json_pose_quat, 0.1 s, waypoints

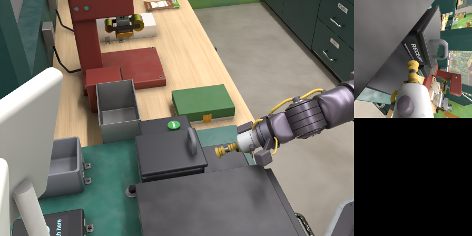R 520 -436 89, 43 -75 -50, 25 -44 86, 40. Camera 1104 -129 696, -65 -45 -61, -56 83 -3
{"arm": {"position": [0.520, -0.436, 0.089], "rotation": [0.481, 0.838, 0.224, 0.129], "gripper": 0.040}}

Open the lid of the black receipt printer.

{"arm": {"position": [0.521, -0.440, 0.085], "rotation": [0.478, 0.840, 0.224, 0.127]}}
